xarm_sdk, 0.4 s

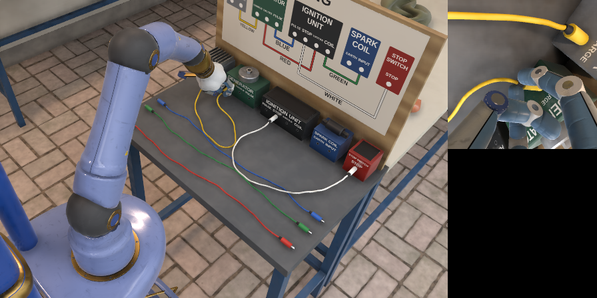R 636 170 32, 55 0 -84, 84 0 55, 17, tips 0 28 101, 11 -3 144, -10 -3 145. Base. Camera -163 -535 910, 52 44 -73, 69 -72 5
arm.set_servo_cartesian([636.0, 170.0, 32.2, 146.8, -0.1, 89.7])
arm.set_gripper_position(103)
arm.move_thumb(0.0, 28.2, 100.5)
arm.move_index(10.6, -3.0, 144.3)
arm.move_middle(-10.3, -2.5, 144.9)
base.move(0.0, 0.0, 0.0)

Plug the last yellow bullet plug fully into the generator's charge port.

arm.set_servo_cartesian([638.8, 170.0, 32.3, 146.5, -0.1, 89.8])
arm.set_gripper_position(186)
arm.move_thumb(0.0, 28.2, 101.1)
arm.move_index(20.3, 6.6, 145.3)
arm.move_middle(-19.8, 6.1, 145.8)
